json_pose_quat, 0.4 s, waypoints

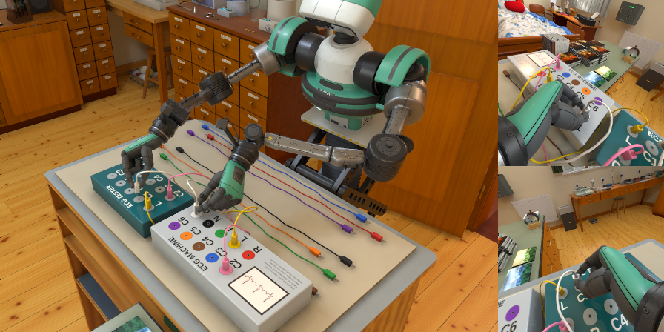R 762 -129 931, 46 55 -70, 78 -63 2, 0, tips 13 35 123, 17 56 126, 6 45 63, -10 43 56, -22 42 51. L 694 48 920, 62 -42 -66, -55 -84 2, 0, tips 16 -36 124, 16 -57 125, 7 -45 63, -10 -43 56, -22 -42 51. Camera 1235 737 1613, -60 -58 -55, -70 71 2
{"right": {"position": [0.762, -0.129, 0.931], "rotation": [0.158, -0.831, -0.402, -0.351], "gripper": 0.000, "thumb": [0.013, 0.035, 0.123], "index": [0.017, 0.056, 0.126], "middle": [0.006, 0.045, 0.063], "ring": [-0.010, 0.043, 0.056], "little": [-0.022, 0.042, 0.051]}, "left": {"position": [0.694, 0.048, 0.920], "rotation": [0.125, 0.876, -0.256, 0.390], "gripper": 0.000, "thumb": [0.016, -0.036, 0.124], "index": [0.016, -0.057, 0.125], "middle": [0.007, -0.045, 0.063], "ring": [-0.010, -0.043, 0.056], "little": [-0.022, -0.042, 0.051]}}

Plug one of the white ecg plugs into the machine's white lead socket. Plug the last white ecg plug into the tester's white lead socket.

{"right": {"position": [0.762, -0.130, 0.932], "thumb": [0.020, 0.064, 0.110], "index": [0.022, 0.023, 0.108], "middle": [0.006, 0.045, 0.062], "ring": [-0.011, 0.042, 0.056], "little": [-0.021, 0.041, 0.052]}, "left": {"position": [0.695, 0.047, 0.917], "rotation": [0.126, 0.876, -0.256, 0.388], "thumb": [0.018, -0.063, 0.113], "index": [0.022, -0.030, 0.112], "little": [-0.021, -0.041, 0.052]}}
